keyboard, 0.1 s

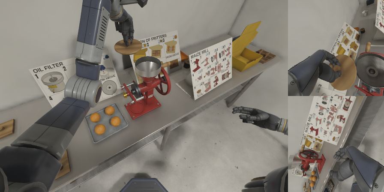R 447 497 309, -99 8 14, 16 53 84, 42, tips 15 18 124, 24 75 125, 6 76 125, -10 40 66, -21 39 59. L -72 260 534, 0 100 0, -20 0 -98, 14, tips 17 -30 124, 25 -59 125, 7 -60 125, -10 -43 56, -22 -42 51. Base. Head 0 50. Camera 1478, 0 77 64, 100 0 0

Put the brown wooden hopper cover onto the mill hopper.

L> d22 f3 s10 e1 x14
